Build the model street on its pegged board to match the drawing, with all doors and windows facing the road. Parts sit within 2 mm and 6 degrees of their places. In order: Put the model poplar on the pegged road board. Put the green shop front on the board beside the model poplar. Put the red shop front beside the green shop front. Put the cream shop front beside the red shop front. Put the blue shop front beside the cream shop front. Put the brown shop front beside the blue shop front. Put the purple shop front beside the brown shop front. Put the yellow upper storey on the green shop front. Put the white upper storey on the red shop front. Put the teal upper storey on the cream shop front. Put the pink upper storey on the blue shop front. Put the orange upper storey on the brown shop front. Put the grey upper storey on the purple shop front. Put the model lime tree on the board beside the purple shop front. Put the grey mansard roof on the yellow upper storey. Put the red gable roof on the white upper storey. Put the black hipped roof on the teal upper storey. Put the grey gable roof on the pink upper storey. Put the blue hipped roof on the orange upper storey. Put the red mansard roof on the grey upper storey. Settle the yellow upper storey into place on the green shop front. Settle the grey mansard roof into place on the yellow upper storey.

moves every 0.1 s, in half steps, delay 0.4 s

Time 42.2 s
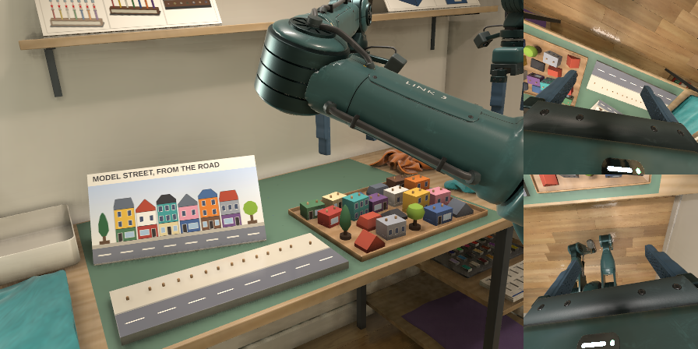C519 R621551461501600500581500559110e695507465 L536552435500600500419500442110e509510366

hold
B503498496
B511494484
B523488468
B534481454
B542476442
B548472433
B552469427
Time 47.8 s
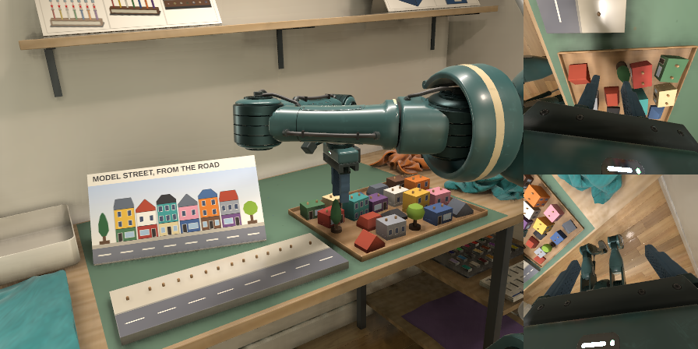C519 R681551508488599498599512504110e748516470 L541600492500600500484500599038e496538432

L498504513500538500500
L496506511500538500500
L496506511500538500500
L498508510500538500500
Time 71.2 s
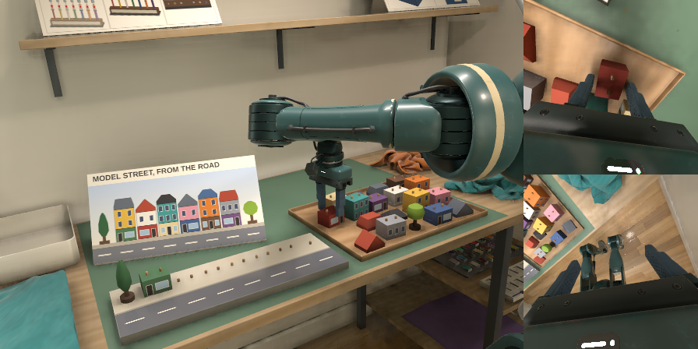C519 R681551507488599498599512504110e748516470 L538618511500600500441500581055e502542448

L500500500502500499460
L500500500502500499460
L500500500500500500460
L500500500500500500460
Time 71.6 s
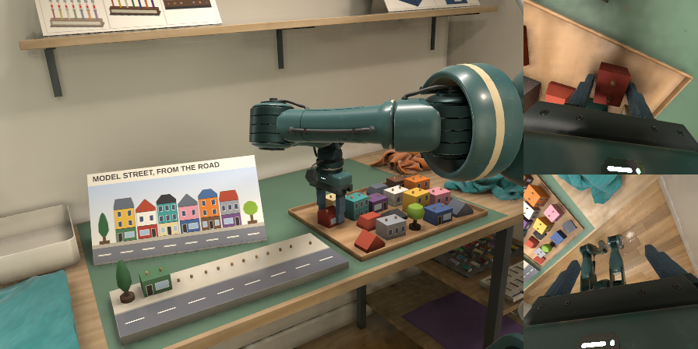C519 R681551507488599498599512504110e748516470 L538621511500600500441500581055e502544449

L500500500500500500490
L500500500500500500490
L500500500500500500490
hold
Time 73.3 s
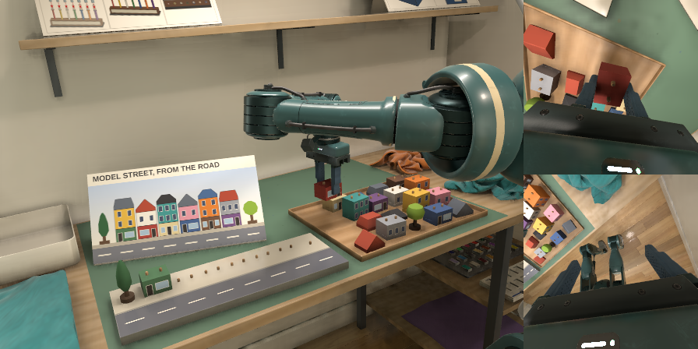C519 R681551508488599498599512504110e748516470 L535599509500600500443500582043e500537444

L411498431500506500500
L413498433500506500500
L411498431498506501500
L411498431498506501500
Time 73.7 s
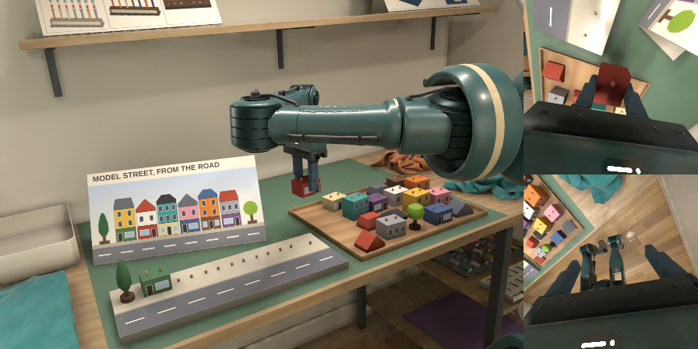C519 R681551507488599498599512504110e748516470 L519594496500600500446500584043e495537427

L411498431
L414496434500504500500
L413498433500506500500e515516447
L413498433498506501500e513520454
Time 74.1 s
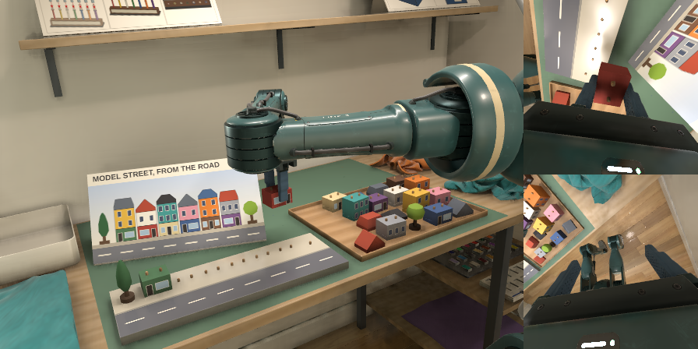C519 R681551507488599498599512504110e748516470 L500593482500600500450500587043e494540409

L413500433498506501500e511512461
L416506433e511506467
L418524436498504501500e510508472
L423546445501504502500e507506481
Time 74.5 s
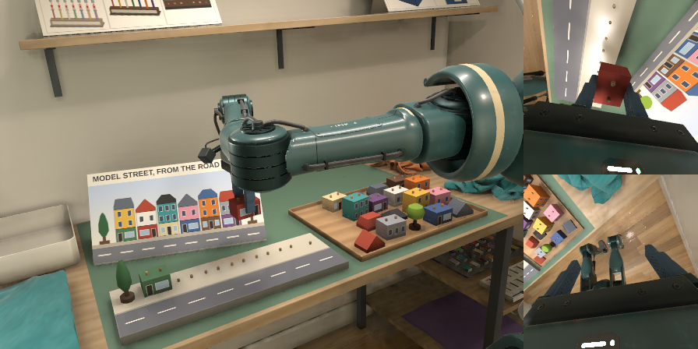C519 R681551507488599498599512504110e748516470 L482593468501600500453500588043e496542395

L439568460501504502500
L455580470498504501500
L473568484
L482554492
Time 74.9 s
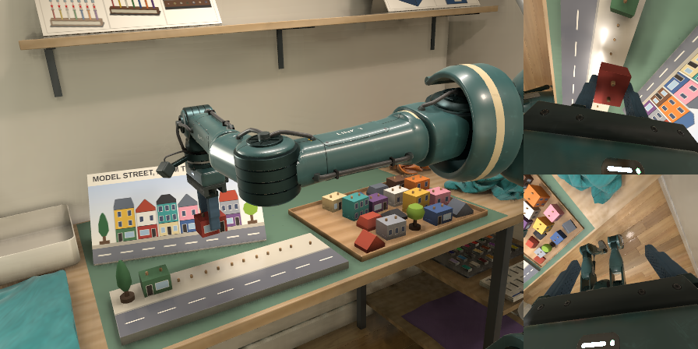C519 R681551507488599498599512504110e748516470 L465596455500600500456500590043e499545388

L493530498501500502500
hold
hold
L500498500
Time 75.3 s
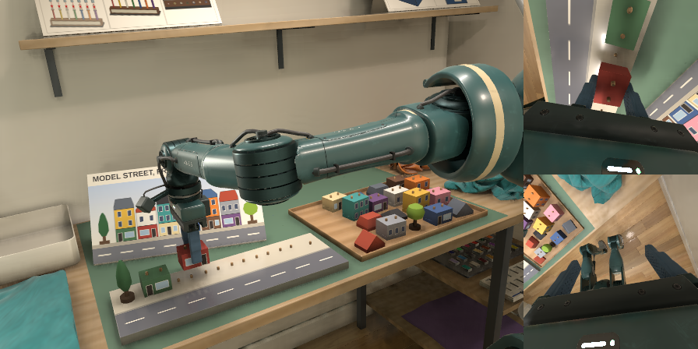C519 R681551507488599498599512504110e748516470 L456610450500600500458501591043e499545388

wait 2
L488500495502500499500
L477502488
L477502488
L484502490
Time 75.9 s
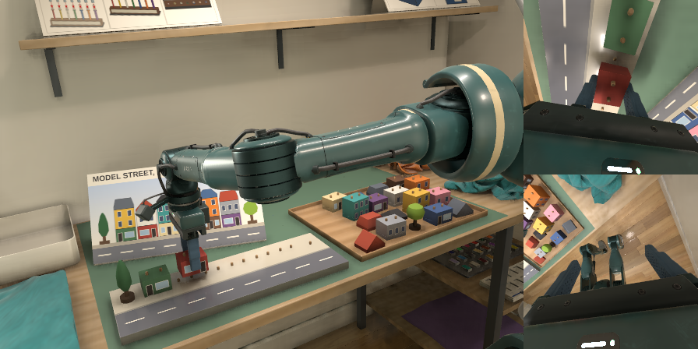C519 R681551507488599498599512504110e748516470 L456613449500600500458500591043e498544389

L493508495501500502500
L497514497
L500520500
L500520500
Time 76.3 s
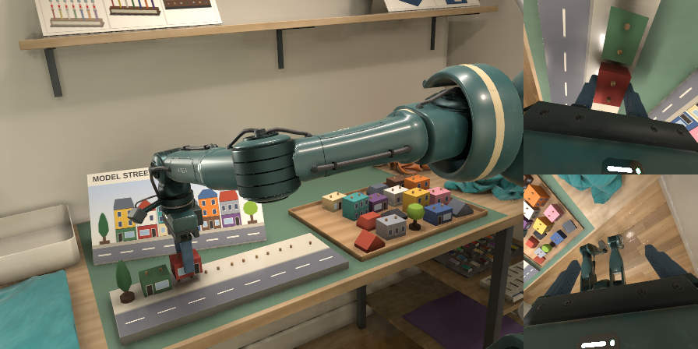C519 R681551507488599498599512504110e748516470 L452613448500600501458499591043e498544389

L500514500
hold
hold
hold
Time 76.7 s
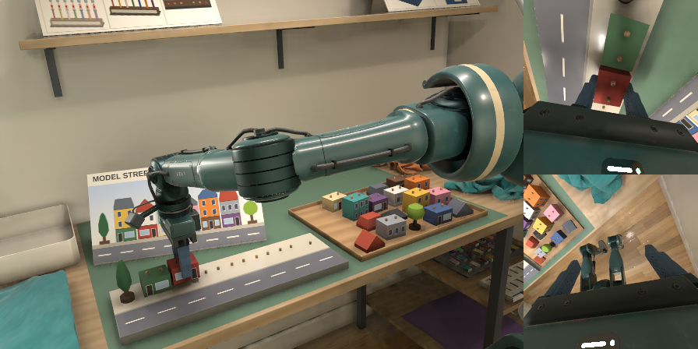C519 R681551507488599498599512504110e748516470 L451616447500600501458499591043e498544390

L500502500500500500512
hold
hold
hold
L500484500
